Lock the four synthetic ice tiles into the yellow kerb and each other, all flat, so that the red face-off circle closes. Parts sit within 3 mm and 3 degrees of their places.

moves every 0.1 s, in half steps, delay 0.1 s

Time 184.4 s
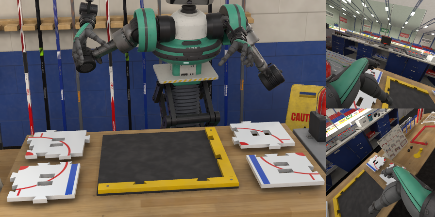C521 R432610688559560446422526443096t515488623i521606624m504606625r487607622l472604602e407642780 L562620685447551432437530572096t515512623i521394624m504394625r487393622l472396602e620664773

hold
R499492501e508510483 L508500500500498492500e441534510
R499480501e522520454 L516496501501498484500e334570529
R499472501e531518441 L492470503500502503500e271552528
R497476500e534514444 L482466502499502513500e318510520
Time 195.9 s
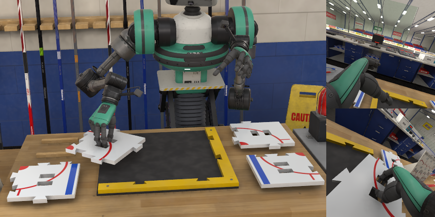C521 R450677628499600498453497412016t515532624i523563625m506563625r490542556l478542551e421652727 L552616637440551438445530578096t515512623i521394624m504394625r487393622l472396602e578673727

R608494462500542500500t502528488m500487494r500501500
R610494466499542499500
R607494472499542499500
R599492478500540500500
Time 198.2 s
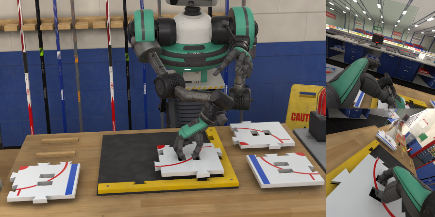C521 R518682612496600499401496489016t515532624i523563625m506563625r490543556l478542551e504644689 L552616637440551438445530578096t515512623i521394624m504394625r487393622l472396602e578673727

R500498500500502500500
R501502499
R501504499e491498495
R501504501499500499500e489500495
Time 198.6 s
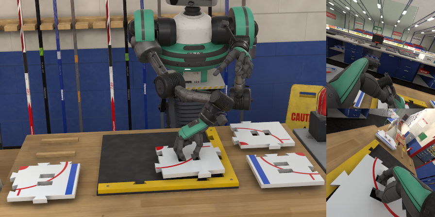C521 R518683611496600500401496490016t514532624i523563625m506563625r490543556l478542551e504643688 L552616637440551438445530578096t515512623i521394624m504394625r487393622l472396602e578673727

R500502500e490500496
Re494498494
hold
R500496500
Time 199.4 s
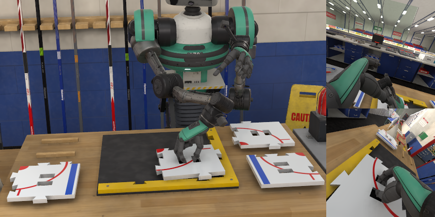C521 R519684611496600499401496490016t514532624i523563625m506563625r490543556l478542551e502643687 L552616637440551438445530578096t515512623i521394624m504394625r487393622l472396602e578673727

R501494501499506501500
R501494501499506501500
R501496501499506501500e498490493
R501496501499506501500
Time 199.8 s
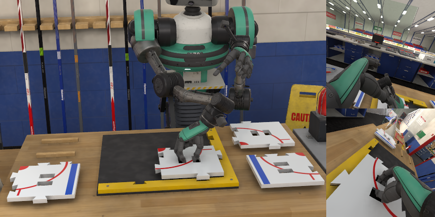C521 R519684611496600499400495494016t514532624i523563625m506563625r490543556l478542551e503642687 L552616637440551438445530578096t515512623i521394624m504394625r487393622l472396602e578673727

hold
R500496500
hold
hold
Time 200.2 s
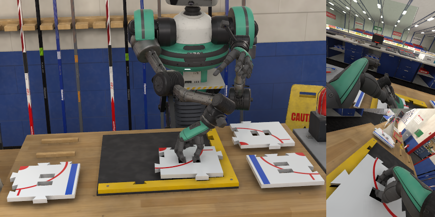C521 R519685611495600498400495497016t514532624i523563625m506563625r490543556l478542551e503641686 L552616637440551438445530578096t515512623i521394624m504394625r487393622l472396602e578673728

R500494500500498500500
R500494500501496499500
R499496501501496499500
hold
R500496500501498501500
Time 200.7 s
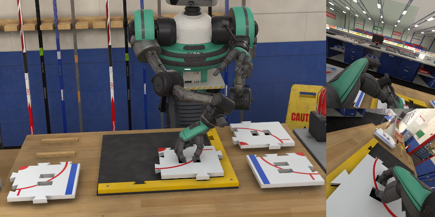C521 R519684611495600499400495495016t514532624i523563625m506563625r490543556l478542551e502641686 L552616637440551438445530578096t515512623i521394624m504394625r487393622l472396602e578673728

hold
hold
hold
hold
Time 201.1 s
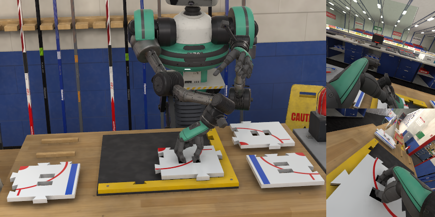C521 R519685611495600500400495494016t514532624i523563625m506563625r490543556l478542551e502641686 L552616637440551438445530578096t515512623i521394624m504394625r487393622l472396602e578673728

R500496503
R500498503
R500500500e490500499
R500502500e489500495
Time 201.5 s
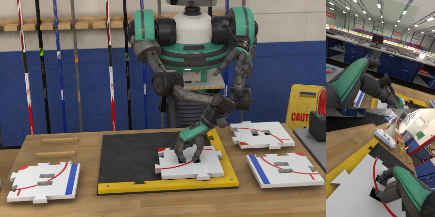C521 R519685611495600499400495494016t514532624i523563625m506563625r490543556l478542551e502641686 L552616637440551438445530578096t515512623i521394624m504394625r487393622l472396602e578673728

R500502500e491498497
hold
hold
hold
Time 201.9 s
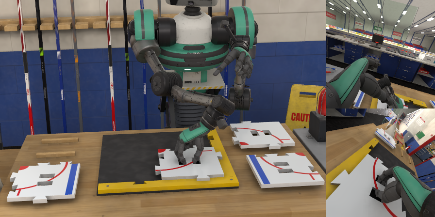C521 R519686611495600499400495494016t514532624i523563625m506563625r490543556l478542551e501641685 L552616637440551438445530578096t515512623i521394624m504394625r487393622l472396602e578673727

Rt504528488m500486493
hold
R499500501
R499504501
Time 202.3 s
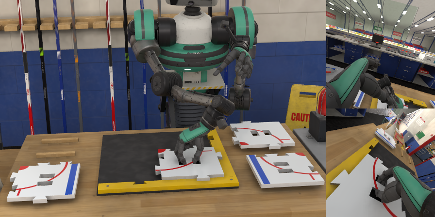C521 R519686611495600499400495494016t515532624i523563625m507563625r490543556l478542551e501641685 L552616637440551438445530578096t515512623i521394624m504394625r487393622l472396602e578673727

R499508501499500499500
R501508501e491500497
R501506501e491498495
R500500500
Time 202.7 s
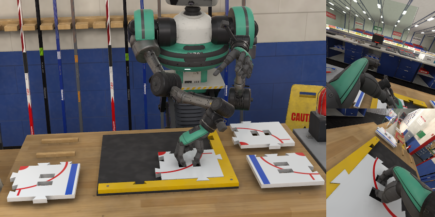C521 R519688611495600499400495494016t515532624i523563625m507563625r490543556l478542551e500641685 L552616637440551438445530578096t515512623i521394624m504394625r487393622l472396602e578673728

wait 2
R500500500t502515495i499493498m499492497
Rt500499500i500499500m500499500
Ri500501500m500501500
Rt500499500i500502500m500502500
R501500501t500499500i500502500m500502500
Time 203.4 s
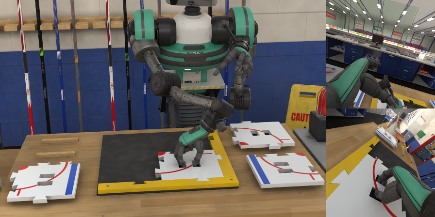C521 R518689611495600499400495494019t515529624i523564625m507564625r490543556l478542551e500641685 L552616637440551438445530578096t515512623i521394624m504394625r487393622l472396602e578673728

Rt500498500i500503500m500503500
Rt500497500i500503500m500503500
Rt500498500i500501500m500503500
Ri500499500m500503500
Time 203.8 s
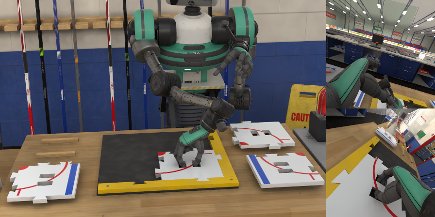C521 R519689611495600499400495494025t515527624i523567625m507567625r490543556l478542551e500641685 L552616637440551438445530578096t515512623i521394624m504394625r487393622l472396602e578673728

Re491496495
R497498500
hold
Rm501502500
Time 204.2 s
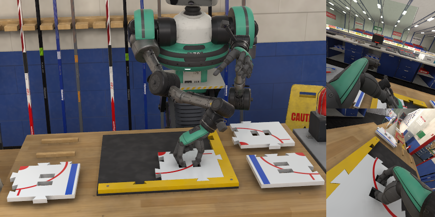C521 R518688611495600499400495494025t515527624i523566625m507568625r490543556l478542551e498641684 L552616637440551438445530578096t515512623i521394624m504394625r487393622l472396602e578673728

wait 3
R500496500m500500501
R500490500
R503478497500498500500t500499500m499498500r500499501l500499501e516504510
R499470499499498499500i500501500r500500503l500500503e532512522
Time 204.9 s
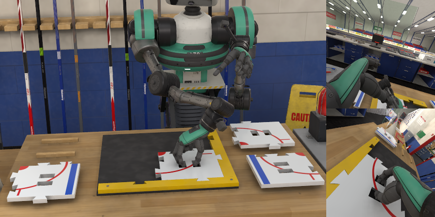C521 R518688611495600499400495494026t515527624i523566625m508569625r490543556l478542551e498641684 L552616637440551438445530578096t515512623i521394624m504394625r487393622l472396602e578673728

R492464500493494499500r500499504l500499504e519526529
R482456496483490498500r500498507l501498506e491540527
R467454488469482498500e448558522
R456458480460474498500r500499505l500499502e407564516
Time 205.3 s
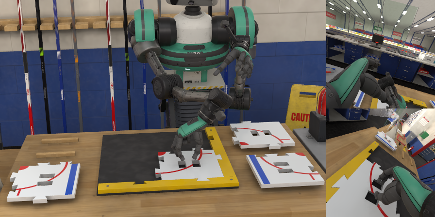C521 R517680610498600493401497489026t514526624i523567625m507568625r490541561l478541555e501646689 L553616637440550438445530578096t515512623i521394624m504394625r487393622l472396602e578673728

R444464472466464501500r500500502l500500502e394546507
R433468460479460505500r500500502e401526502
R425470454490460510500e415508499
R424478452496462513500l501499501e426500496
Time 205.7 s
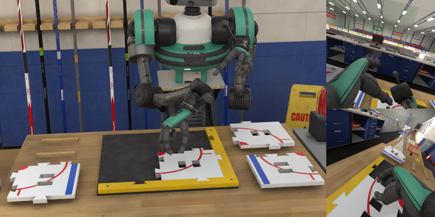C521 R505671603502595470406492467026t514526624i523567625m507568625r490540565l478540559e481656691 L552616637440551438445530578096t515512623i521394624m504394625r487393622l472396602e578673727

R433482458497470509500m499500500e439496497
R444488466499478507500e446490496
R460492475499488504500e462490494
R476496485499496501500e482494496
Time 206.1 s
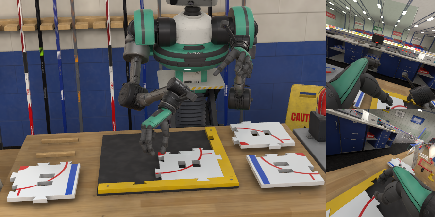C521 R491668594502595469417485446026t514526624i523567625m506568625r490540566l479539560e467655690 L552616637440551438445530578096t515512623i521394624m504394625r487393622l472396602e578673728

R490498493
hold
hold
hold
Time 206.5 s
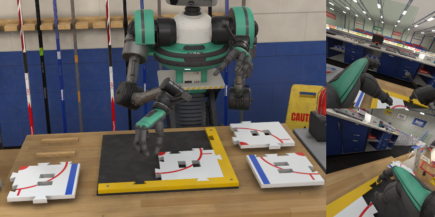C521 R487667592502595469418484445026t514526624i523567625m506568625r490540566l479539560e464654689 L552616637440551438445530578096t515512623i521394624m504394625r487393622l472396602e578673727

R500490500e511496505 L499490501e490490504
R500472500e526486514 L500472503e482474507
R501456501e531470516 L500456503e479458510
R500448503497500500500e531460516 L500448503e478450509
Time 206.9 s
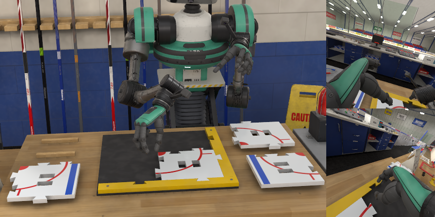C521 R487663591502595469418484445026t514526624i523567625m506568625r490540566l479539560e467653690 L552612637440550438445530578096t515512623i521394624m504394625r487393622l472396602e576670728

R500444503e530456515 L500446503500500500500e479446505
R499452501e527454512 L500452500e485450507
R500458500e521454509 L499458499e487452510
R501460499e520454508 L499460499e489454512
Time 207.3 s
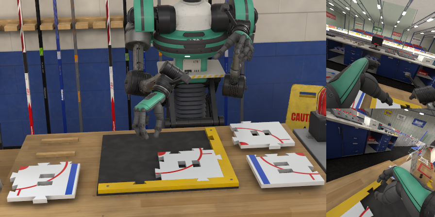C521 R487651592503595468418483445026t514526624i523567625m506568625r490540566l479539560e473643694 L552600638440550438445530578096t515512623i521394624m504394625r487393622l472396602e571659729

R500462500e521454509 L500460500e490454510
R500460500501500501500e521454509 L501458499e487454510
R500466500e523456511 L501464499e488456513
R500476500e523460514 L501476499e491462521
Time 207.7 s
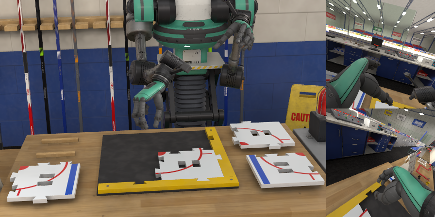C521 R487643592502595468419483444026t514526624i523567625m506568625r490540566l479539560e478633696 L552591637440550438445530578096t515512623i521394624m504394625r487393622l472396602e569649730

Re520480511 Le491478519
R500500500
hold
L499496499
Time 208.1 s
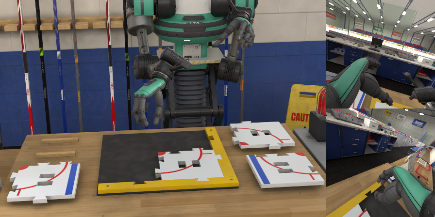C521 R487642592502595469419483444026t514526624i523567625m506568625r490540566l479539560e482628698 L553590638440551438445530578096t515512623i521394624m504394625r487393622l472396602e567643734

hold
hold
B501494500
B504482500
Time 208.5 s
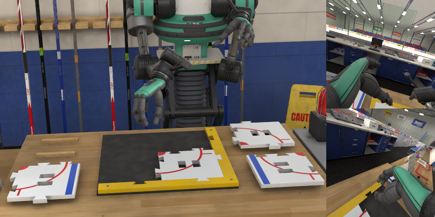C521 R487641592502595469419483444026t514526624i523567625m506568625r490540566l479539560e482628698 L552590637440550438445530578096t515512623i521394624m504394625r487393622l472396602e567643733

B508468500
B511457500
B512448500
B513442500
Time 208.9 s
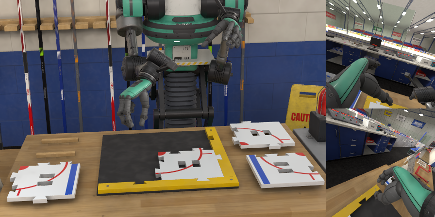C521 R473641587502595468419483445026t514526624i523567625m506568625r490540566l479539560e470628694 L538590633440550438445530578096t515512623i521394624m504394625r487393622l472396602e555643730

B514440500
B514442500
B513447500
B511455500
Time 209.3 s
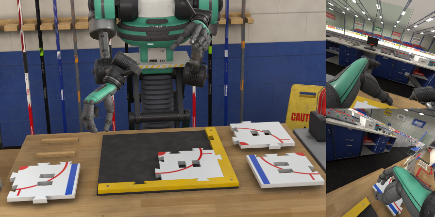C521 R447641579502595468418483445026t514526624i523567625m506568625r490540566l479539560e445628686 L512590625440551438445530578096t515512623i521394624m504394625r487393622l472396602e530643722

R504498501 B508466500
R507496504500500500500 B505478500
B502491500
R510494504
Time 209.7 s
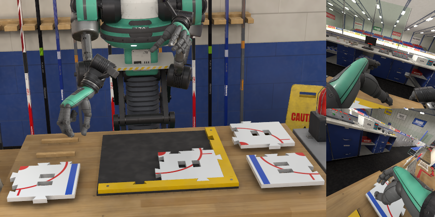C521 R434642574503595469418484444026t514526624i523567625m506568625r490540566l479539560e429628681 L498590620440551438445530578096t515512623i521394624m504394625r487393622l472396602e515643717

hold
hold
hold
hold
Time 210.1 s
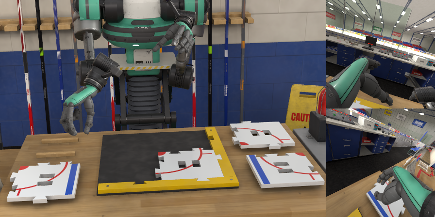C521 R436641575502595469419483444026t514526624i523567625m506568625r490540566l479539560e429628681 L501590621440550438445530578096t515512623i521394624m504394625r487393622l472396602e515643717

R490504502499496501500 L510504501503498500500e521504498 B500500500
R486510506497490503500e468516513 L530510506507494501500e545508496
R475520512493480507500e433528527 L554522513514488500500e572508491
R462530516488472513500e406534540 L568534515524482495500e595504488
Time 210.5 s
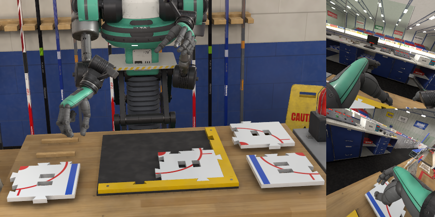C521 R433643575502594467422481440026t514526624i523567625m506568625r490540566l479539560e426630682 L504591621442552438443527577096t515512623i521394624m504394625r487393622l472396602e519644716

R452540518482464516500e407540560 L574542515529474489500e594496485
R448544520481460520500e418538574 L575546514532468484500e556494487
R448546520481460523500 L577552515532464478500
R449546518484460526500 L574554515531460477500
